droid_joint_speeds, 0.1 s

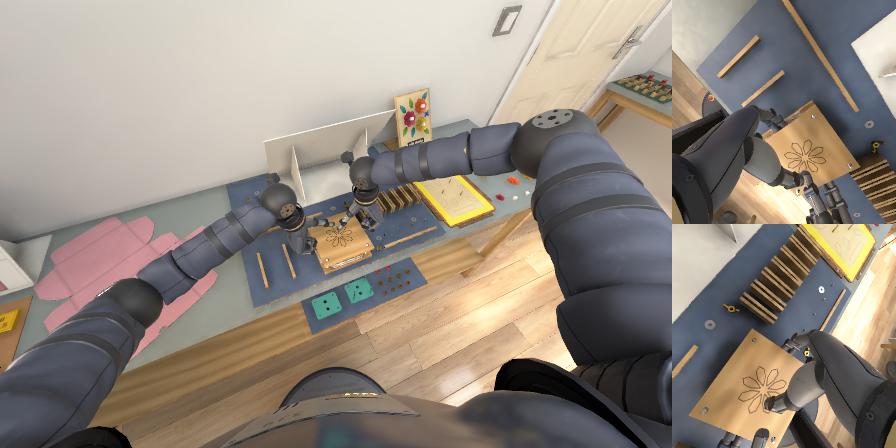R joints 90 25 -121 85 86 -63 137, 544 -119 87, -12 49 -86, 24 -83 -50, 81, tips 15 -1 124, 24 95 126, 7 95 126, -10 40 66, -22 39 59. L joints 46 19 -62 93 52 -85 165, 517 -19 99, 23 -75 -62, 16 -60 78, 80, tips 15 1 125, 23 -94 125, 6 -94 125, -10 -40 66, -21 -39 59. Torso joints 777. Base. Head -8 53. Camera 123 -10 680, 59 -8 -80, -13 -99 0

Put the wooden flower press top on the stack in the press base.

[-0.02, 0.00, -0.01, -0.01, -0.01, 0.02, -0.01, 0.32, 0.000, 0.000, 0.000, 0.000, 0.000, 0.000, 0.000, 0.000, 0.000, 0.000, 0.000, 0.000, 0.000, 0.000, 0.000, 0.07, 0.04, -0.15, -0.02, 0.06, 0.11, 0.06, 0.33, 0.000, 0.000, 0.000, 0.000, 0.000, 0.000, 0.000, 0.000, 0.000, 0.000, 0.000, 0.000, 0.000, 0.000, 0.000, -0.005, 0.000, 0.000, 0.00, 0.00, 0.00]
